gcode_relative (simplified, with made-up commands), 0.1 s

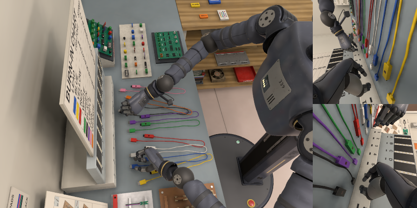R 625 -120 44, 77 -29 -58, 37 93 3, 4, tips 15 33 123, 16 60 124, 6 44 73, -10 40 65, -21 39 59. L 562 134 44, 82 6 -57, -10 99 -3, 11, tips 15 -28 124, 15 -64 125, 6 -44 74, -10 -40 66, -21 -39 60. Base. Camera 512 449 992, -3 -53 -85, -100 2 2

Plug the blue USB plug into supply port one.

T1 G91 G1 X0.2 Y-0.1 Z-8.9 A0.0 B-0.3 C0.0 S10.9
T2 G91 G1 X0.1 Y0.0 Z-8.7 A0.0 B0.0 C0.0 S10.9
